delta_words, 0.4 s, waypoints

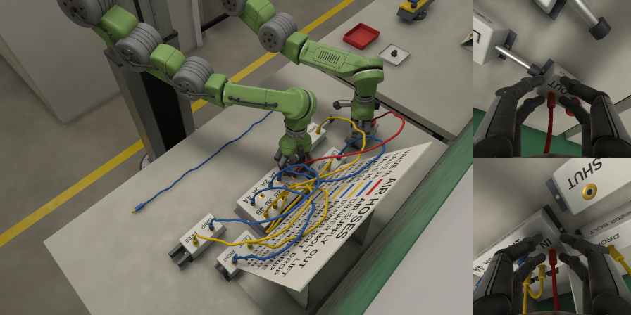R 168 870 546, 6 98 -17, 98 -2 21, 24, tips 19 -21 147, 18 20 146, -18 19 146, -18 -19 146. L 410 872 704, 19 98 -3, 16 0 99, 22, tips 19 19 146, 18 -19 147, -18 -20 146, -18 19 146. Base. Camera 939, -1 83 56, 100 1 0

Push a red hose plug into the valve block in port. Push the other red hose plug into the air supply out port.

R up 23 near 2 tipnear 3 tipleft 1 close 24t500517493i500478491m500478490r500522491 L right 1 down 2 near 1 tipaway 0 close 1t500499500i500500500m500501500r500500500 B500500500
